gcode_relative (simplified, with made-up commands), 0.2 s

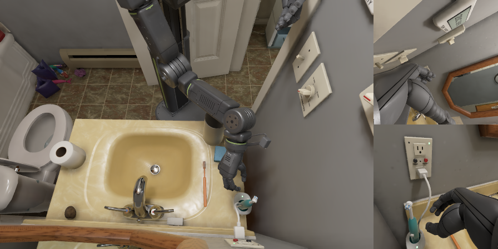R 607 -301 996, 59 2 -81, 4 -100 0, 20, tips 13 24 104, 20 55 105, 6 58 105, -8 34 55, -18 33 48. L 402 -72 1367, -16 -98 10, -91 18 37, 81, tips 13 10 103, 18 -89 104, 3 -89 105, -11 -90 102, -24 -88 86. Camera 587 -459 1641, -34 24 -91, 67 74 -5

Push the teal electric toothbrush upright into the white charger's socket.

T1 G91 G1 X-1.6 Y0.1 Z0.7 A0.0 B0.0 C0.0 S19.4
T1 M100 (middle) -0.6 -1.5 -0.2
T1 M100 (little) -0.2 0.0 0.9
